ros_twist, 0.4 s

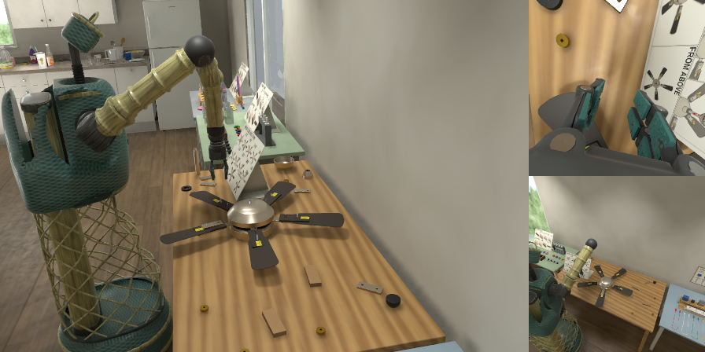R 587 -121 885, 0 0 -100, 94 -33 0, 49. Base. Camera 1 -2060 1708, 36 85 -39, 91 -40 -4

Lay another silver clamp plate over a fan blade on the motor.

twist: {linear: {x: -0.023, y: 0.255, z: -0.078}, angular: {x: 0.00, y: -0.02, z: 1.66}}
gripper: {position: 0.049}
cmd_vel: {linear: {x: 0.000, y: 0.000}, angular: {z: 0.000}}
